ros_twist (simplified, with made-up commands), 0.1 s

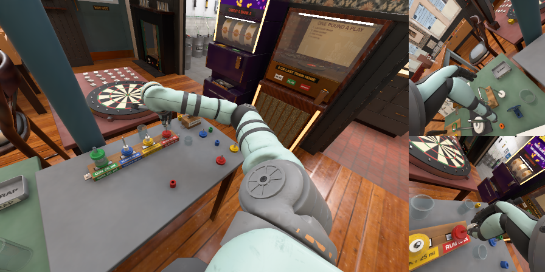R 536 -406 106, 2 1 -100, 47 -88 0, 9, tips 13 29 105, 18 52 105, 3 50 105. L 516 205 284, 0 0 -100, -100 0 0, 81, tips 13 10 103, 18 -89 104, 3 -90 105. Base. Head -52 37. Camera 118 -69 516, 40 -63 -67, -78 -61 11

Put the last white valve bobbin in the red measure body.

right_twist: {linear: {x: -0.002, y: -0.001, z: -0.095}, angular: {x: 0.00, y: 0.00, z: 0.00}}
right_gripper: {position: 0.000}
right_thumb: {thumb_x: 0.000, thumb_y: 0.000, thumb_z: 0.000}
right_index: {index_x: 0.000, index_y: 0.000, index_z: 0.000}
right_middle: {middle_x: 0.000, middle_y: 0.000, middle_z: 0.000}
left_twist: {linear: {x: 0.000, y: 0.000, z: 0.000}, angular: {x: 0.00, y: 0.00, z: 0.00}}
left_gripper: {position: 0.081}
left_thumb: {thumb_x: 0.000, thumb_y: 0.000, thumb_z: 0.000}
left_index: {index_x: 0.000, index_y: 0.000, index_z: 0.000}
left_middle: {middle_x: 0.000, middle_y: 0.000, middle_z: 0.000}
cmd_vel: {linear: {x: 0.000, y: 0.000}, angular: {z: 0.00}}
head: {pan: 0.00, tilt: 0.00}
